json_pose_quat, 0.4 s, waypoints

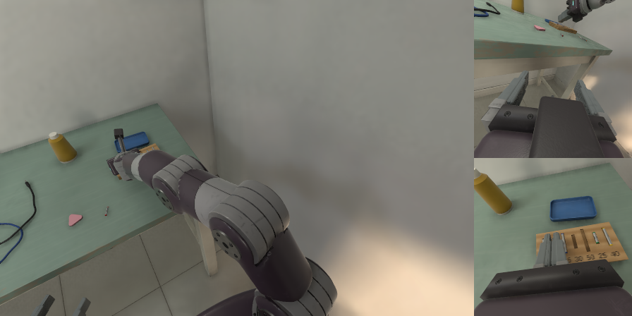R 724 -37 846, 82 4 -57, 5 -100 0, 5. L 393 227 757, 77 -63 -14, -61 -78 12, 94. Camera 11 -42 1480, 58 -37 -73, -54 -84 0
{"right": {"position": [0.724, -0.037, 0.846], "rotation": [0.010, -0.887, -0.024, -0.461], "gripper": 0.005}, "left": {"position": [0.393, 0.227, 0.757], "rotation": [0.258, 0.724, -0.209, 0.605], "gripper": 0.094}}

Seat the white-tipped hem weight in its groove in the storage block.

{"right": {"position": [0.725, -0.036, 0.842], "rotation": [0.012, -0.886, -0.026, -0.462], "gripper": 0.000}, "left": {"rotation": [0.258, 0.723, -0.209, 0.605]}}
